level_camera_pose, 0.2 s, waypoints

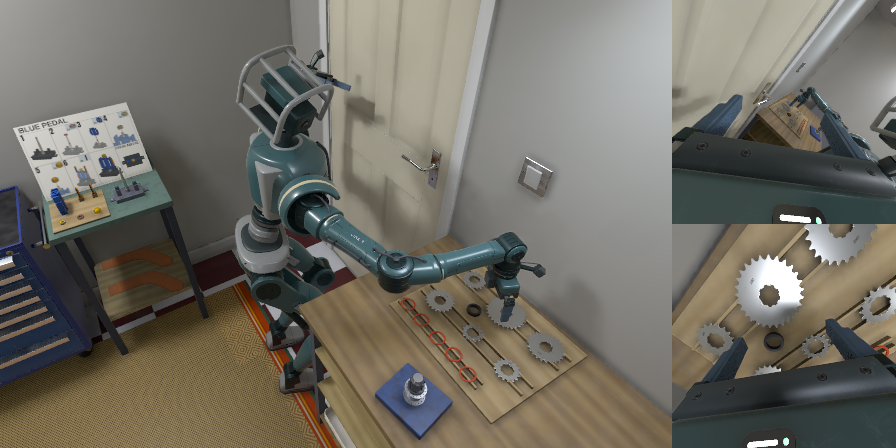R 448 966 775, 7 100 -1, 4 -1 -100, 110. L 5 654 1525, 79 7 -61, -53 -42 -74, 110. Base. Camera 1063, -1 66 75, 100 1 0
R612742444507600499504499400110 L501663631579507439447458426110 B500500500

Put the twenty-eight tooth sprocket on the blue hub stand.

R615749447507600499505499400110
